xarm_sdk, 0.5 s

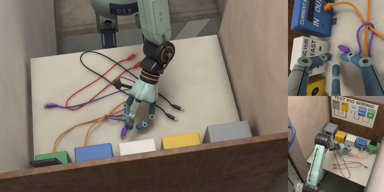R 585 -57 45, 63 -43 -64, -53 36 -77, 24, tips 0 -20 147, 17 10 146, -17 10 147. Base. Camera 1126 -98 1328, -44 6 -90, 16 99 -1
arm.set_servo_cartesian([585.1, -57.0, 45.4, -129.9, 0.2, -124.3])
arm.set_gripper_position(143)
arm.move_thumb(0.0, -20.2, 146.6)
arm.move_index(17.1, 9.8, 146.3)
arm.move_middle(-17.3, 9.8, 146.7)
base.move(0.0, 0.0, 0.0)

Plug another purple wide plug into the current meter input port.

arm.set_servo_cartesian([527.5, -141.6, 71.3, -129.7, -0.1, -135.0])
arm.set_gripper_position(145)
arm.move_thumb(0.0, -20.6, 146.7)
arm.move_index(17.1, 9.7, 146.4)
arm.move_middle(-17.3, 9.6, 146.7)
base.move(0.1, 0.0, 0.0)
